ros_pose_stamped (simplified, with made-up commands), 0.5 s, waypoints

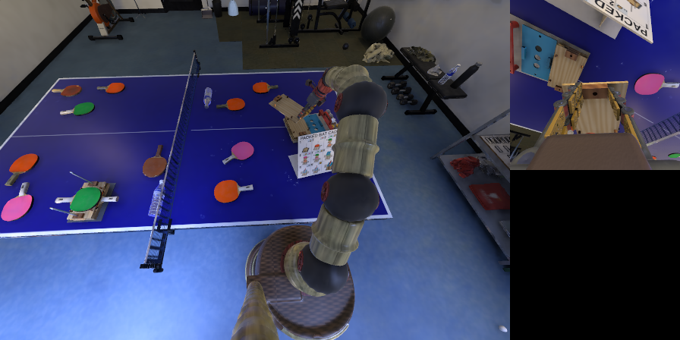R 822 -140 323, 25 18 -95, -63 78 -1, 49. Base. Head -3 60. Camera 49 186 1038, 49 -2 -87, -5 -100 0
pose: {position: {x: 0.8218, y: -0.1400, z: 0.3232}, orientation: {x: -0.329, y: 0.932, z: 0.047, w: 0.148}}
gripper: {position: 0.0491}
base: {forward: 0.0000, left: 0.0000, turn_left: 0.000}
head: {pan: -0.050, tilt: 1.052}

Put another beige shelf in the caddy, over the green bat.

pose: {position: {x: 0.7818, y: -0.0642, z: 0.3271}, orientation: {x: -0.573, y: 0.804, z: 0.089, w: 0.131}}
gripper: {position: 0.0397}
